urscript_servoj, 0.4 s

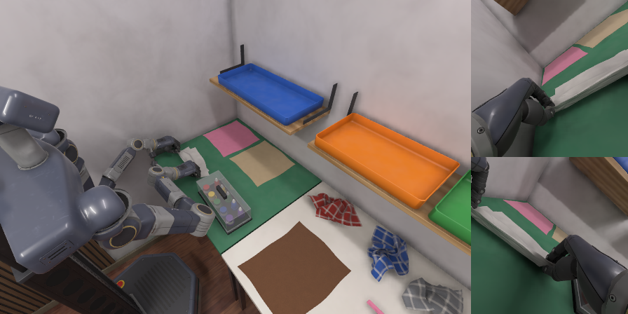R joints 5 46 -91 87 -15 -87 93, 501 51 27, 40 -2 -92, 91 -10 40, 0, tips 15 38 125, 20 52 126, 4 50 126, -13 47 122, -28 49 109. L joints 42 8 -26 97 33 -51 -33, 550 256 30, 39 -8 -92, -90 17 -39, 0, tips 12 -40 123, 17 -54 126, 4 -53 125, -12 -47 122, -27 -49 109. Torso joints 522. Base. Camera 71 -682 915, 51 51 -69, 66 -74 -6
servoj([0.0951, 0.7985, -1.5922, 1.5238, -0.2583, -1.5192, 1.6262]) # right
rq_move(255) # right
set_thumb([0.015, 0.038, 0.125]) # right
set_index([0.020, 0.052, 0.126]) # right
set_middle([0.004, 0.050, 0.126]) # right
set_ring([-0.013, 0.047, 0.122]) # right
set_little([-0.028, 0.049, 0.109]) # right
servoj([0.7287, 0.1437, -0.4542, 1.6934, 0.5818, -0.8864, -0.5797]) # left
rq_move(255) # left
set_thumb([0.012, -0.040, 0.123]) # left
set_index([0.017, -0.054, 0.126]) # left
set_middle([0.004, -0.053, 0.125]) # left
set_ring([-0.012, -0.047, 0.122]) # left
set_little([-0.027, -0.049, 0.109]) # left
set_torso([0.522])
set_base([0.000, 0.000, 0.0000])

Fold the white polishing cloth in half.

servoj([0.0823, 0.7939, -1.6233, 1.5422, -0.2722, -1.5587, 1.6552]) # right
rq_move(254) # right
set_thumb([0.017, 0.060, 0.117]) # right
set_index([0.020, 0.038, 0.120]) # right
set_middle([0.005, 0.045, 0.123]) # right
set_ring([-0.013, 0.048, 0.122]) # right
set_little([-0.027, 0.049, 0.109]) # right
servoj([0.7557, 0.0957, -0.4392, 1.7244, 0.6133, -0.8895, -0.6415]) # left
set_thumb([0.018, -0.061, 0.115]) # left
set_index([0.020, -0.037, 0.120]) # left
set_middle([0.004, -0.049, 0.123]) # left
set_base([0.000, 0.000, -0.0002])
